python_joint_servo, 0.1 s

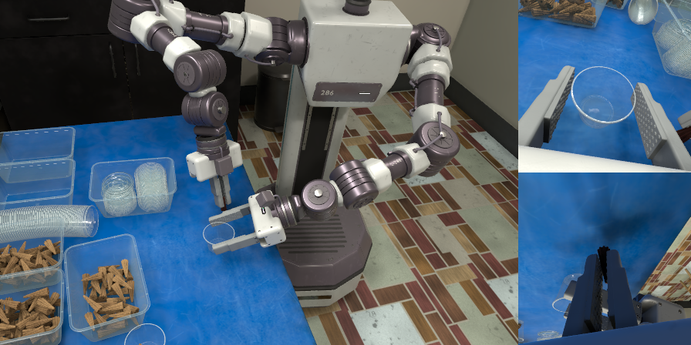R joints -38 112 38 125 -59 5 111, 450 -343 27, 29 18 -94, -53 85 0, 8. L joints 74 -10 -85 61 -23 7 -112, 541 -366 36, 8 -93 -35, -100 -9 0, 64. Torso joints 498. Camera 1132 -381 723, -75 12 -65, 9 99 8
right.servo_j([-0.667, 1.953, 0.662, 2.184, -1.030, 0.094, 1.941])
right.gripper.move(0.008)
left.servo_j([1.299, -0.178, -1.480, 1.061, -0.403, 0.127, -1.948])
left.gripper.move(0.064)
torso.move(0.498)

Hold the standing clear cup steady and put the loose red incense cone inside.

right.servo_j([-0.630, 1.959, 0.668, 2.181, -1.055, 0.129, 1.950])
left.gripper.move(0.063)
